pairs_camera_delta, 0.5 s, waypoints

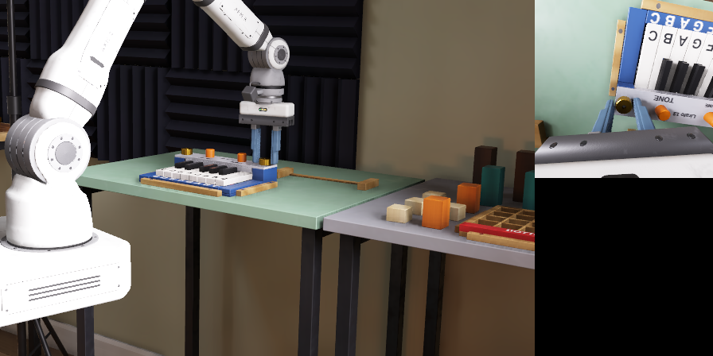R -4 -44 1731, -3 98 18, -94 -9 33, 31. Base. Camera 1119, 3 -98 -18

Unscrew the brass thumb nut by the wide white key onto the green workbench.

position x=+0 y=+0 z=+0 rotation rx=+1.3 ry=-44.1 rz=-8.1 grip=-17
